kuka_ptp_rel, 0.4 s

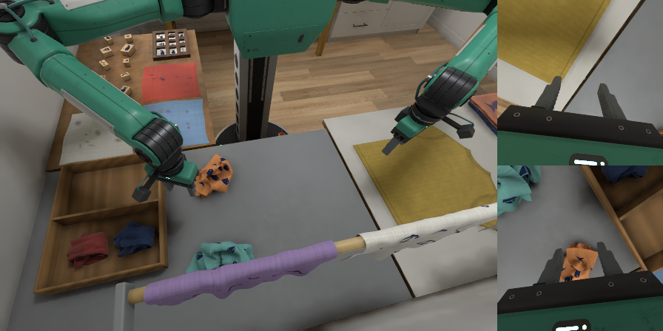R joints 95 67 -108 111 -93 77 -108, 519 -379 145, 0 -1 -100, -47 -88 1, 54. L joints 99 51 -107 112 -89 78 -100, 535 247 181, -1 0 -100, 35 -94 0, 60. Torso joints 652. Base. Camera 826 -283 719, -50 15 -85, 24 97 3

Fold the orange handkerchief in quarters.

R: PTP_REL {A1 -2.74, A2 -2.09, A3 -0.91, A4 3.03, A5 -3.29, A6 -2.47, A7 -9.95}
R: GRIP(46.9)
L: PTP_REL {A1 -0.09, A2 -0.01, A3 -0.04, A4 -0.01, A5 -0.09, A6 -0.08, A7 0.01}
SET_torso({t1 1.0})
